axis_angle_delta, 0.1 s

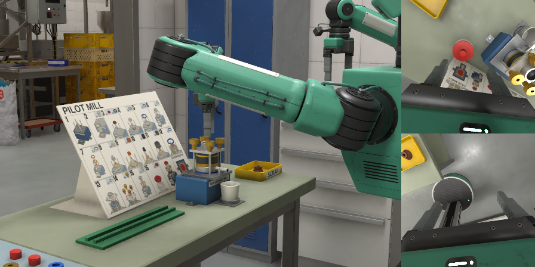R 417 -284 304, -1 -1 -100, 0 -100 1, 110. L 565 162 161, -1 0 -100, -60 80 0, 76. Camera -549 1366 440, 68 -71 -17, -72 -69 0

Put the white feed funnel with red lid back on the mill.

right position: 0.0 0.0 0.0
left position: 0.6 -0.9 -3.6; rotation: 0.00 -0.01 1.00 20.5
